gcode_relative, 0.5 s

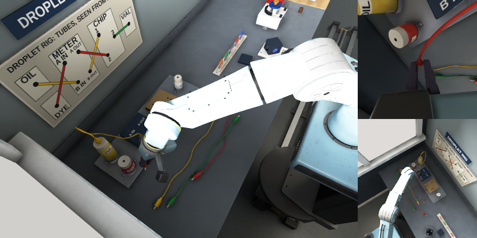R 586 515 946, 25 42 -87, -37 -80 -48, 12. Camera 351 620 1545, 32 -41 -85, -84 -54 -6

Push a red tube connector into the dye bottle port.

G91 G1 X24.9 Y14.2 Z22.9 A-19.4 B-18.8 C20.4 S0.3
